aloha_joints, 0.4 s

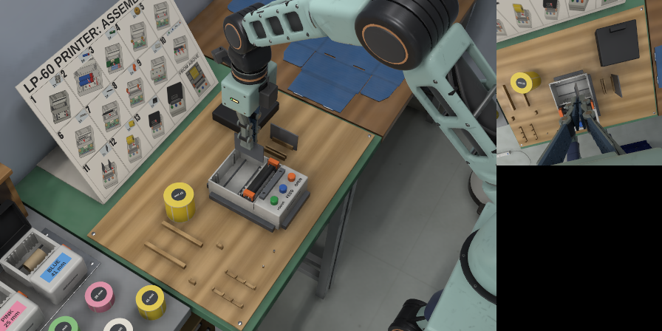R joints -12 38 -25 97 20 49 -20, 548 -57 129, 0 0 -100, -2 -100 0, 2. Torso joints 400. Base. Camera 120 628 1093, 32 -52 -79, -85 -53 0
[-0.204, 0.668, -0.430, 1.689, 0.348, 0.856, -0.357, 0.01, 0.400, 0.000, 0.000, 0.000]

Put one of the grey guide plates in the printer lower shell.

[-0.284, 0.709, -0.405, 1.667, 0.352, 0.834, -0.263, 0.00, 0.400, 0.000, 0.000, 0.000]
